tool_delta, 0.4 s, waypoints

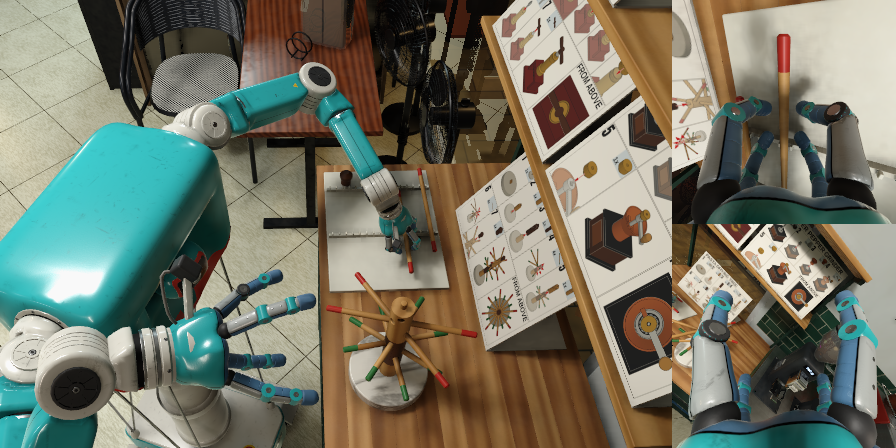R -37 564 282, 92 24 31, 30 8 -95, 126, tips 0 -73 123, 72 0 123, 0 72 123, -72 0 123. L 205 1160 839, 38 92 -6, -63 21 -75, 40, tips 0 27 123, 27 0 123, 0 -26 123, -26 0 123. Base. Camera 2054, 2 79 61, 100 -2 0

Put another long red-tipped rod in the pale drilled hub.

R500500500 L499500516500500500501t500500500i500500500m500500500r500500500 B500500500
